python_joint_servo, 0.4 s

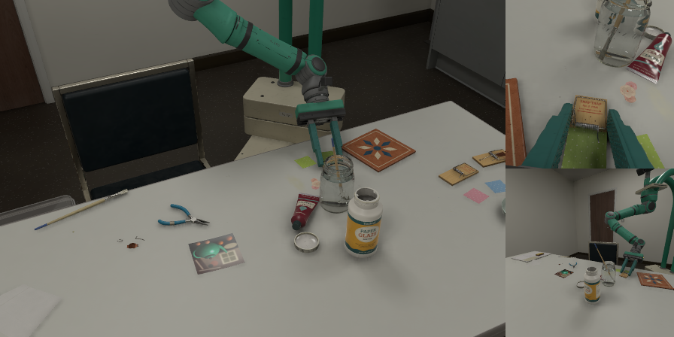R joints 7 80 -130 111 1 -68 115, 569 396 17, 70 42 -57, 52 -85 0, 45. Camera 1671 637 823, -74 -31 -60, -37 93 -4
arm.servo_j([0.118, 1.389, -2.278, 1.929, 0.015, -1.188, 2.006])
arm.gripper.move(0.045)

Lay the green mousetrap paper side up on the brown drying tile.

arm.servo_j([0.118, 1.406, -2.269, 1.944, 0.034, -1.198, 2.006])
arm.gripper.move(0.035)
